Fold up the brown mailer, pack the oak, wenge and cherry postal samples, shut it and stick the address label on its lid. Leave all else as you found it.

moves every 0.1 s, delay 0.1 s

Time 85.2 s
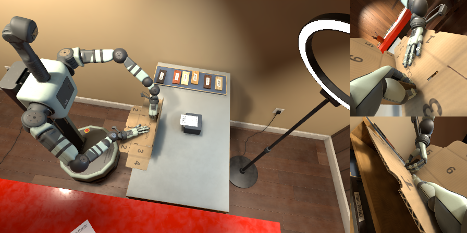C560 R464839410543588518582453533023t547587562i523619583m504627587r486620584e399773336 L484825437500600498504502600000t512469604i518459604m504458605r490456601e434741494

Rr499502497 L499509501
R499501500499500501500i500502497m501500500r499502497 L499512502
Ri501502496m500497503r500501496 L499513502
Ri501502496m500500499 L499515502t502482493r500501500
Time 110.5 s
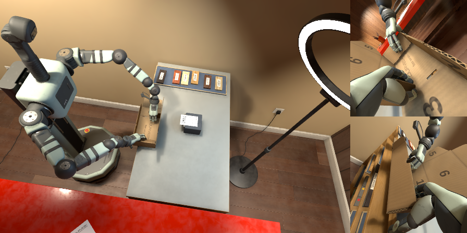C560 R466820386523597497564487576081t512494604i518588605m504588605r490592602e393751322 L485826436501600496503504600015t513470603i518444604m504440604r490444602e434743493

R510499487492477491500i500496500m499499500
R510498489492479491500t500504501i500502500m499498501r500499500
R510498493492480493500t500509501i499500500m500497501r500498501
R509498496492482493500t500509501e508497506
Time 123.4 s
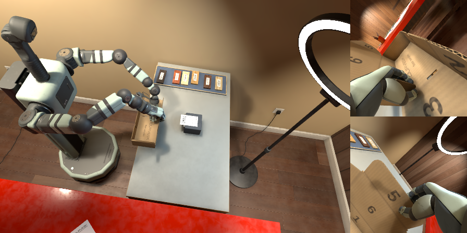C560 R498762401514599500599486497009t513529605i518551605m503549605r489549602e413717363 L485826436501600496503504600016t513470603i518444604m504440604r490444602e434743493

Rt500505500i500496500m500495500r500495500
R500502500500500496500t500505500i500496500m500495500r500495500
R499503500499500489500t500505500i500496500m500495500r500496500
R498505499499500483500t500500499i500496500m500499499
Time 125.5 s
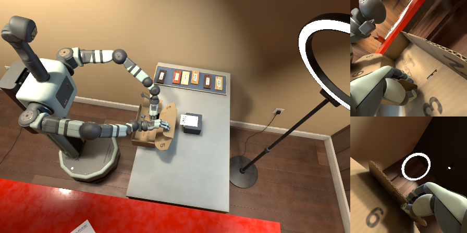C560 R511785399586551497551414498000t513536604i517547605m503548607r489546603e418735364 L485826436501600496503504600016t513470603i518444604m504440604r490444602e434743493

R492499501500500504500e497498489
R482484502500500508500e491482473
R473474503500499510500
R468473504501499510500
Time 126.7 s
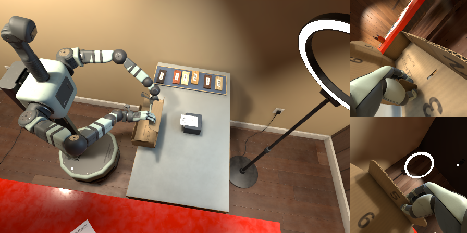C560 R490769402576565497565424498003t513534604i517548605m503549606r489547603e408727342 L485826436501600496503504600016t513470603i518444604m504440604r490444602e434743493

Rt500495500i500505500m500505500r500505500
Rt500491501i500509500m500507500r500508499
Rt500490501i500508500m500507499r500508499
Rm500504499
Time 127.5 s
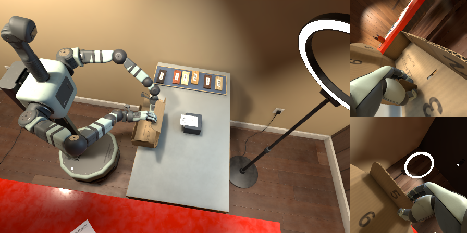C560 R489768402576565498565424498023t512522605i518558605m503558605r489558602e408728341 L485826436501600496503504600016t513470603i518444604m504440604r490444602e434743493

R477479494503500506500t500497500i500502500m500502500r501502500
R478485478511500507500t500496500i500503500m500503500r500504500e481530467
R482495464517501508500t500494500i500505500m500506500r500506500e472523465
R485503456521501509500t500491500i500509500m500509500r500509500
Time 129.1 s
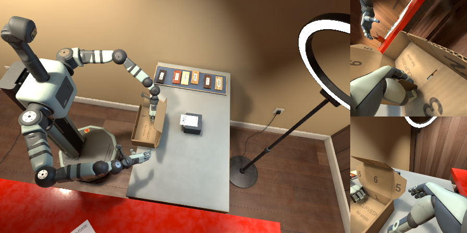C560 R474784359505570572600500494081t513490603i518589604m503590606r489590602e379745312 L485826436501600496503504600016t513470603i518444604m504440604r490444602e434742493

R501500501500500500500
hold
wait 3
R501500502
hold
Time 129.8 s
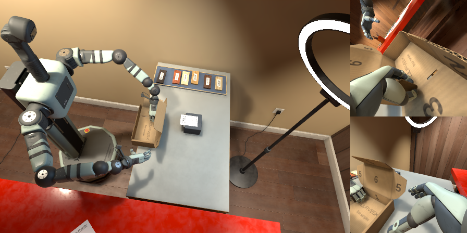C560 R474784359505569572600499494081t513490603i518589604m503590606r489590602e379745312 L485826436501600496503504600016t513470603i518444604m504440604r490444602e434743493

R501499502
hold
hold
R515511503504502500500e512510506
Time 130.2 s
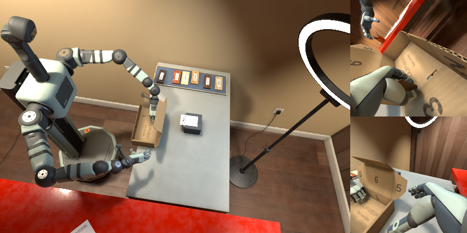C560 R474783359505569572600499494081t513490603i518589604m503590606r489590602e379745312 L485826436501600496503504600016t513470603i518444604m504440604r490444602e434743493

R529522506507503500500e523518514
R533527510509504500500e527522517
R529521513509504499500
R517516520507503499500
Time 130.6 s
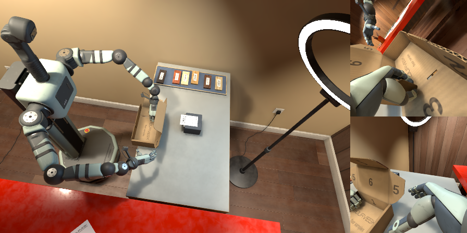C560 R485791362508562578599500490081t513490603i518589604m503590606r489590602e388753319 L485826436501600496503504600016t513470603i518444604m504440604r490444602e434743493

R504509526504501500500
R485500521
R469494513500501500500
R462493514500503499500
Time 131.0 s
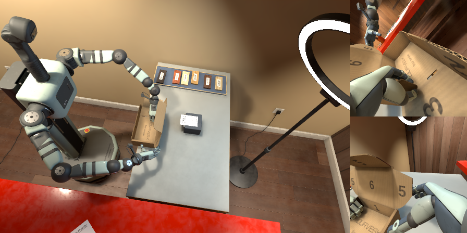C560 R483793370510558581599500488081t513490603i517589604m503590606r489590602e384755316 L485826436501600496503504600016t513470603i518444604m504440604r490444602e434742493

R466494522500505500500
R478494533500509500500e489503495
R491494541500513500500e503507503
R505495545500516500500i502498501e520509513 Lt500502501
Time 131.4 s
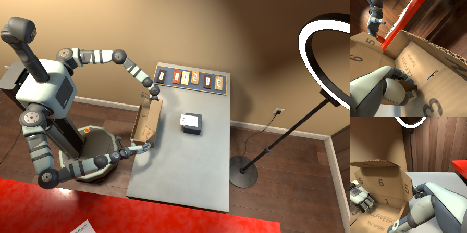C560 R472791378517557580598500479081t513490603i516591603m503590606r489590602e378755313 L485826436501600496503504600016t513471603i518445604m504440604r490444602e434743493

R517497545500516500500e533509522 Lt500503501i500496501
R526501539500515500500i502497501e538509528
R530505532499513500500i503497501e536510530
R530508524499510500500i502497501 Lt500503501i500498501
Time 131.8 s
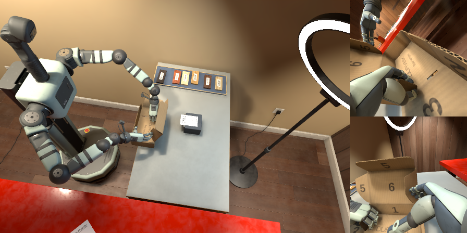C560 R479790396537557573589500455081t513490603i517589604m503590606r489590602e392760323 L485826436501600496503504600016t513470603i518444604m504439604r490444602e434743493

R527508517500507500500 Lt500501501m500499501
R517506509500504500500i499501500 Li500499501
hold
hold
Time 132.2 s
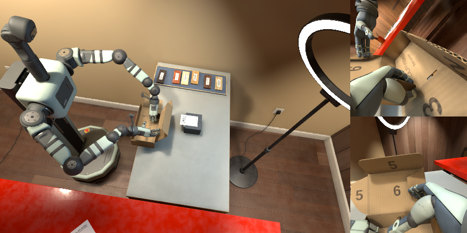C560 R488792402543557570585500447081t513490603i519588605m503590606r489590602e398761330 L485826436501600496504504600016t513470603i518444604m504439604r490444602e434743493

Lt500502501i500498501
Rr500501500 Lt500503501
Rm500500499 Lt500504501i500497501
Lm499498501
Lt500505501
Rr500501499 Lt500504501
Lt500502501i500498501m500499501
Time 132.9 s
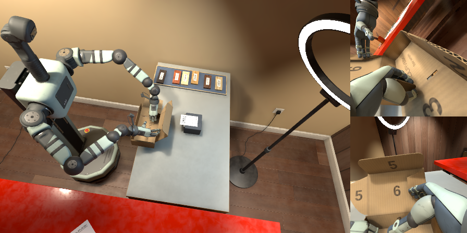C560 R488792402544557569585500447081t513490603i518589604m503589605r490589603e399761330 L485826436501600496504504600016t513470603i518444604m504439604r490444602e434743493

Rr500502499 Lt500501501
Lt500500501i500499501
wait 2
Lt500502501i500498501
Lt500503501
R502501499r499503500 Lt500504501i500497501m500498501
Lt500505501
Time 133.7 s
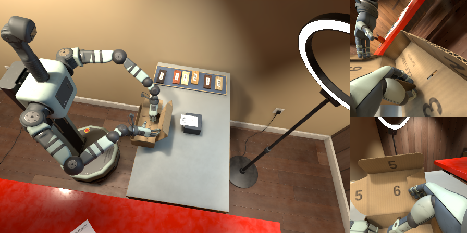C560 R488792402543557569585500447081t513490603i518589604m503589605r490589602e399761330 L485826436501600496503504600016t513470603i518444604m504439605r490444602e434743493

Li500496501
Lt500504501i500497501
Rr499502499 Lt500502501i500498501m500499501
Lt500501501
R498500499
R484493490500496500500
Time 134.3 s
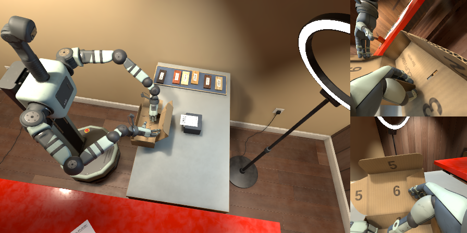C560 R488792401543557570585500447081t513490603i518589604m503589605r489590602e398761329 L485826436501600496503504600016t513470603i518444604m504439604r490444602e434743493

R468486480500493500500
R463483469499491501500m500500501r501500500
R467485462497489502500r501499500 Lt500502501
R474483458491485504500r501498500e465479474
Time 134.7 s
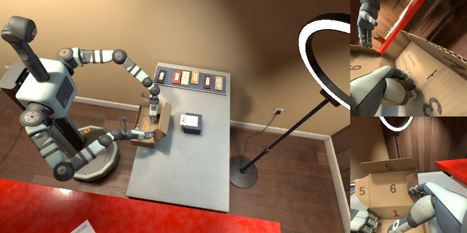C560 R477788393538558572589500454081t513490603i518589604m503589605r489592602e389757320 L485826436501600496503504600016t513470603i518444604m504439604r490444602e434743493

R481483461485481505500t500505502i500498501m500498500r500497500 Lt500503501
R488491477480479504500i500495501m500495500r500494500 Li500497501
R493500496477479501500
R496507510476478499500t500504501i500499500m500501500
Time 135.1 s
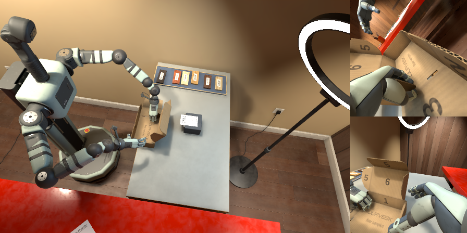C560 R467782378517573566597498478081t513493604i518586605m503587605r490588602e378748312 L485826436501600496503504600016t513470603i518444604m504440604r490444602e434743493

R498510516476478498500t500510501i500497501m500499500
R498511517476479498500t499500500i500499500m500500499 Lt500502501i500498501
R498511518476478498500t500504501i500495501m500497500r500497500
R501512520479477497500t500497499i500501499m500499500e526494520
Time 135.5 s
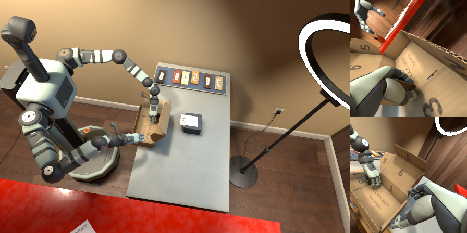C560 R464787383500594535599494515073t513498605i518582606m503585605r490585602e390741319 L485826436501600496503504600016t513470603i518444604m504439604r490444602e434743493

R504513523482476496500i500501499e525498521 L497515504
R509515525485473494500t500507501i500496501m500496500 L497511504t500507501i500495501m500497500r500496500
R513517526489471494500t500498499i500499500m500499500 L497507504t500515502i500489501m500493501r500490500
R514523524492472495500t500502500i500497500m500499500 L497506504t500521502i500486501m500490501r500487500
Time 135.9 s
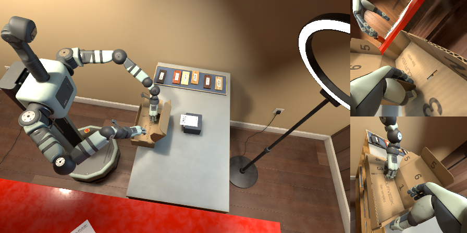C560 R466792390498599512588496547071t513499605i518581606m503583605r490582602e398741326 L485826436501600496503504600016t513470603i518444604m504439604r490443602e434742493

R513529520493474496500t500510500i500494500m500497500 Lt500523502i500484501m500490501r500490500
R512539514495477498500t500497499i500502499m500499500 Lt500526502i500486501m500491501
R512547509497480500500e518521526 Lt500527501i500490501
R510546505498485501500m500501500e514523524 Lt500526500i500498500m499496500
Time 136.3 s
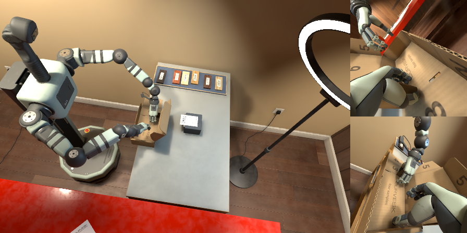C560 R473807398501600501561499579065t513502605i518578605m503581605r490582602e408746338 L484825436501600497504503600041t513482603i518428605m504428605r490430602e434741493

R508541502498490501500i500502500 Lt500524499i500502500m500501500
R504534500499494501500t498496499 Lt500523499i500504500
R501527499499496500500t498495499 Lt499522498
R500517498t497494499 Lt499521498m500501500
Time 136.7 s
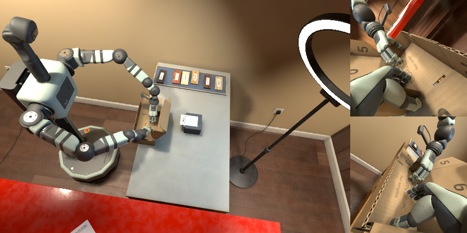C560 R476823400499600499549501587069t514501605i518582605m503581605r490582602e411752345 L484825435501600497504503600048t514489604i518429605m504428605r490429602e434741493

Rt497493499 L499503507t499525497i500496500m500497500r500496500
L500484506t500529495i500493500m500493500r500492500
Rt497493498 L501463507500499500500t500530494i500493500
L500453505499496499500t500499500
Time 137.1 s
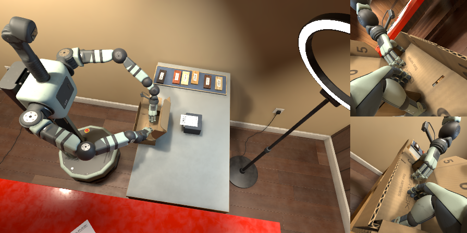C560 R477824400501600500548500588070t514498605i518582605m504580604r490582602e411753345 L484824437500600498503502600070t513508603i518426606m504425605r490425603e434739494

Rt496495498m499503502 L498462509499491500500t500486504
R497506495498501502500m499504502 L497476515498482500500t500484504
L497488521498475500500r500499500
Rm499505502 L496495524497472499500e486497538
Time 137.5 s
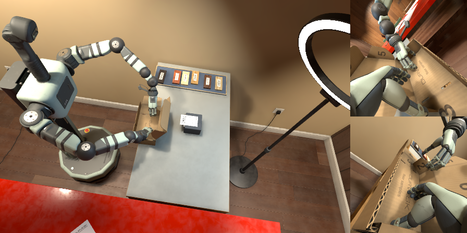C560 R477824400501600500548499588069t513499605i518581605m504579604r490582602e411753345 L484807442502600496484504599068t512503604i518422606m503422605r490422602e429726507

Rt497493499m499506502 L496497524497471499500e485500536
L497498523497471499500e485501531
Rm499507501 L499498521498472500500e487501524
R498507496t498493498m499507501 L502502518499472500500
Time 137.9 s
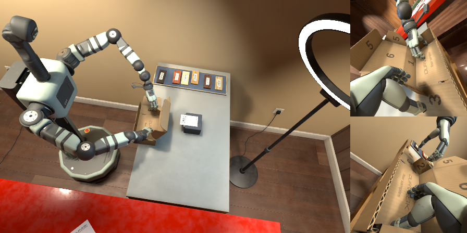C560 R477824400501600500548499588070t512498605i518581605m503579605r490582602e411753345 L483806451505600494449508586066t513500604i518422606m503422605r490421602e424726519

Rm499507501 L506506515500471500500
L510511511500471499500
Rm499508501 L512516506500473499500
Rt498492497 L513525498501478500500
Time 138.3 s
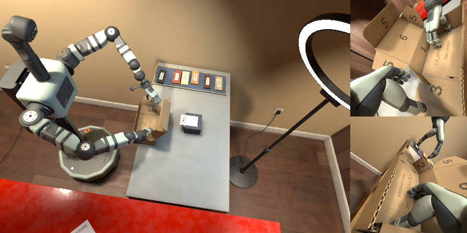C560 R477824400501600500548499588070t512498605i518581605m504580605r490582602e411753345 L486809459508600495416510553066t513500604i518422606m503422605r489421602e423728521

Rm499509501 L513530492501484500500
L509522492500491500500
Rm498511500
Rt498491498m498512500
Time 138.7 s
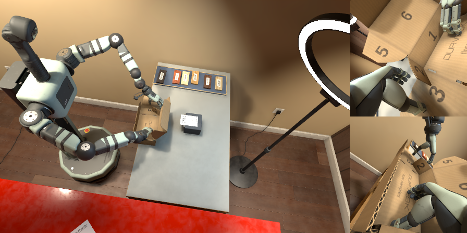C560 R477824401501600501548499588069t513499604i518581605m504578605r490582602e411753345 L490819457509600497407509536066t513500604i518422606m504422605r490421602e428732514

Rm498513500
Rt499491497
Rt499491497m499511500
Rm499510500 L499500499
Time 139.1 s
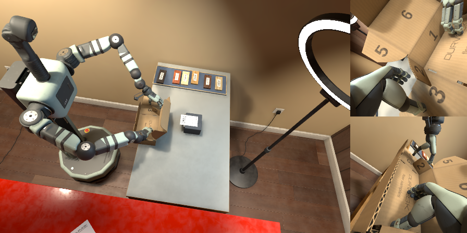C560 R477824401501600500548499588072t512498604i518581605m503582605r490582602e411753345 L490819457509600497407509535066t513500604i518422606m504422605r490421602e428732514

hold
Rt499491497
Rt499492497m500507500
Rm500504500
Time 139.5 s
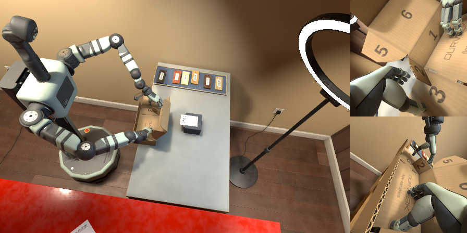C560 R477824400501600500548499588075t512498604i518581605m502588605r490582602e411753345 L490819457509600497407509535066t513500604i518422606m503422605r490421602e428732514

Rm500502501
R496507496t499491497m500500501 L499499499
R496509496m501498501
R496512496t499490498m501497502
R495514495t499490497m501497502
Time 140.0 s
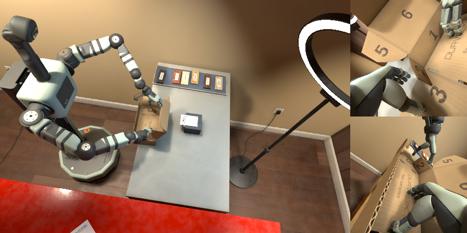C560 R477825401502600501548498588076t513496603i518581605m503587604r490582602e411753345 L490818457509600497407509535066t513500604i518422606m503422605r490421602e428732514

R495515495m501496502
Rt499492497m501496502
R494515494m501495502
hold
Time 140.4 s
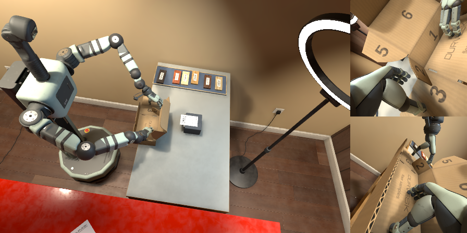C560 R478825401503600502548497588077t513493602i518580605m503585604r490582602e411753345 L490818457509600497407509536066t513500604i518422606m503422605r490421602e428732514

R494515493m501494503
Rt498493498i499502500 L497500497
R494517493m501493503 L483502491500495499500
R494518493i500501500m501493503 L469503483500491499500
Rm501493503 L471503471500490500500e509502478
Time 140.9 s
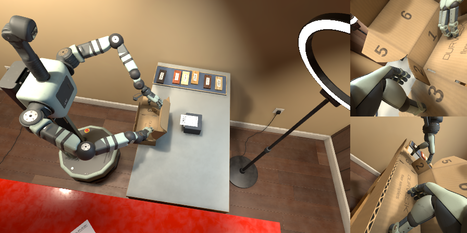C560 R478825401503600502548497588080t513491602i517582605m503584605r490582602e411753345 L487819455509600497406510533066t513500604i518422606m503422605r489421602e428732514

Ri500499500m501492503 L482502462501491500500e513504464
L496504457501491499500e515509453
R493519492m501491503 L507505457500491496500
Rt497496498 L515508462499491493500
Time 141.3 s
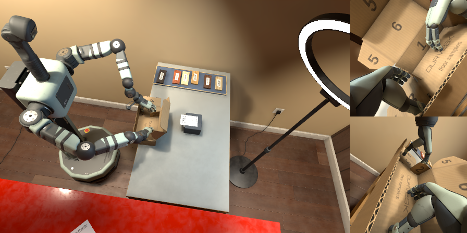C560 R478825401504600502548496588080t513490602i517581605m504584605r490582602e411754345 L479820439511599499402511518066t513500604i517422605m503422605r489421602e434735495

Rt497496498 L518508470499492492500
Rm500490503 L512506483
L505499495500499498500
Rt497496498 L500484507500502500500m501495500
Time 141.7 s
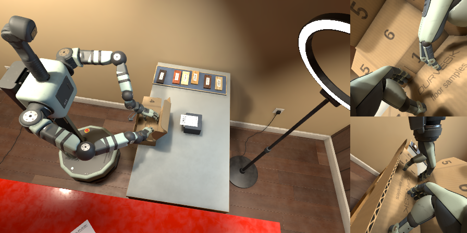C560 R478825401504600502549496587080t512490601i517581605m502583605r490582602e411754345 L484823429520598499402520509064t513500604i518422606m503426605r489421602e435739484

Rm502490503 L496468516500505502500m501494500
L490462523500507503500m500495500
Rt496496499 L484465525500507503500
Rm503490503 L478472528500507502500m500500499e487480542
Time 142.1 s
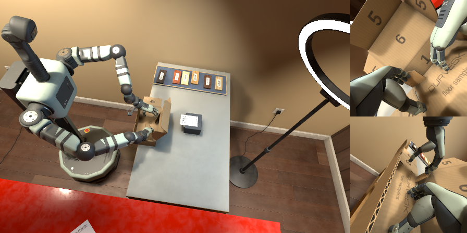C560 R478825401504600503549496587080t512490601i517581605m502583605r490582602e411754345 L481810436518598498403518515067t513500604i518422606m504420605r489421602e432727497

L473480530501506500500m500502500e485487543
Rm503489503 L472491531500502499500
Rt496498498 L475502530500498498500
L483517523500496499500
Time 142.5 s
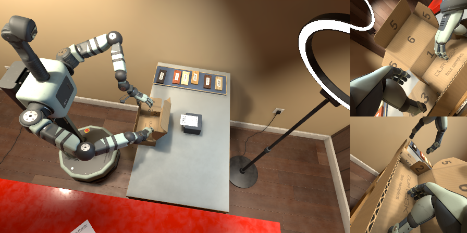C560 R478825401504600503549496587081t512489602i517581605m503583605r490582602e411754345 L470804449518598497404519521066t513500604i518422605m503421605r489421602e426724513

Rm503488502 L494529513500495502500
Rt497498499 L503537507501495503500
L511536504501495502500
L524523498501497502500
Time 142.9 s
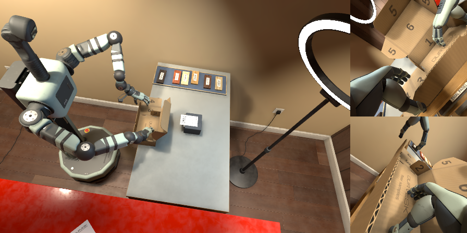C560 R478825401504600503549495587080t512489601i517581605m503582605r490582602e411754345 L468816455517599498402517514066t513500604i518422605m503421605r489421602e428731513

L534509491500499503500e506510489
Rt497499499 L534501481
L527500474500500501500
Rm503488503 L517500465501500501500t501499500
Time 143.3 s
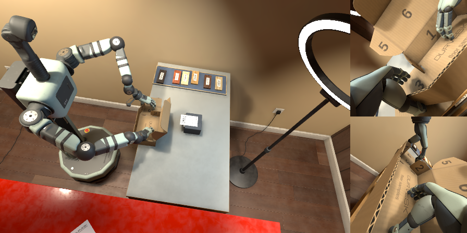C560 R478825401504600502549496587080t511489601i517581605m503582605r490582602e411754345 L480820450514599499402514512067t512501604i518422605m503421605r489421602e431734505

Rt497499499 L506500461501500502500
Rt497499500 L495500461501501504500t501498501
Rt497499500 L486501465500500505500
L480502472501499505500
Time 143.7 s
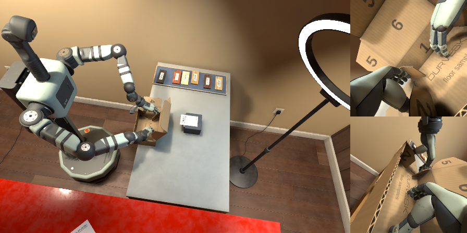C560 R478825401504600503549496587080t511490601i517581605m503582605r490582602e411754345 L482820437510599500401510513066t512500604i517422606m503421605r490421602e434735494

R491519494t498499499 L478503479501499505500t501500500
Rm502487503 L485502488501500504500t501501500
Rt498500500 L495498498500501501500t501499500i500501500m500501500
Rt499499500 L505484509499503493500t501503500i500498500m500498500r500497500e498493517
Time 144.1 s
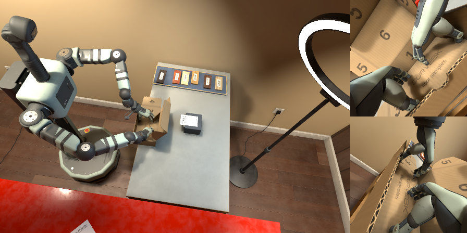C560 R478825401504600503549496587079t511490601i517581605m504582605r490582602e411754345 L474821428503600500401503512063t512497605i518422606m503421605r489421602e435735486

L511469520498505487500t500510499i500493500m500493500r500493500e495485533
Rt499500500m501487502 L510461527498505488500t500513498i500490499m500489500r500490500e491479541
Rt500500499 L504464530499504491500t500511498i500491499
Rt500501500 L496475536498504492500t500507498
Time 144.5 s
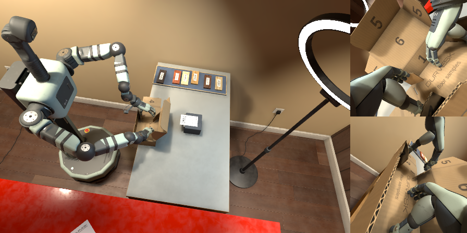C560 R478825401504600503549496587079t510490602i517581605m504583605r490582602e411754345 L478810435517599497403517518078t513505605i518415605m503415606r489414603e433730497

Rt501501500m501487502 L488487542498505491500t500503499
Rt501501501 L483496547497506490500t500501500
Rt501502501 L481502545497506489500t500499501i500499500e461520570
L479510537497505490500e458536563
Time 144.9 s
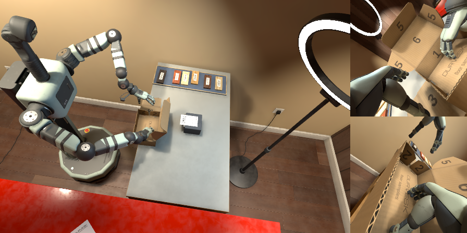C560 R478825401504600503548496587078t511491602i517581605m504582605r490582602e411754345 L473803455532595492409533525081t513512603i518412604m503411605r489410603e419729528

Rt502503501m501487502 L478516528497504492500e459547550
Rt502503501 L478520524497503492500e461550538
Rt502504501 L477522524498503491500e466543525
Rt503504501 L476524525498503491500e472535516
